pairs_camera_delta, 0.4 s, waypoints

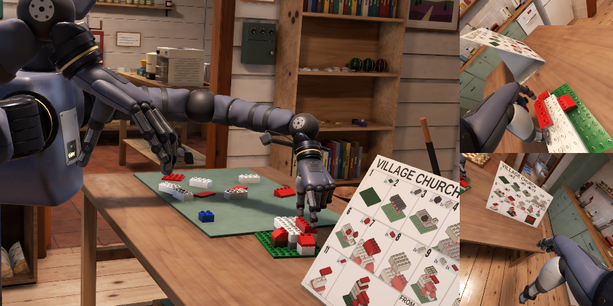R -144 11 870, -5 98 19, 100 6 -1, 96, tips 15 -12 123, 21 106 124, 4 106 125, -13 107 122, -28 104 102. L 179 151 1470, -7 98 19, -25 -20 95, 46, tips 14 -7 124, 15 -90 125, 7 -45 63, -10 -43 56, -22 -42 51. Base. Camera 1295, 5 -98 -19

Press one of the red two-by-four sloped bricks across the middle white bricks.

R: position x=+0 y=+0 z=+0 | L: position x=+5 y=-14 z=-1 rotation rx=+0.1 ry=+0.2 rz=-0.9 grip=+5 thumb thumb_x=+0 thumb_y=+5 thumb_z=+0 index index_x=+0 index_y=-2 index_z=+0 middle middle_x=-1 middle_y=+1 middle_z=+10 ring ring_x=+0 ring_y=+3 ring_z=+9 little little_x=+0 little_y=+2 little_z=+6 | base forward=+0 left=+0 turn_left=+0.0
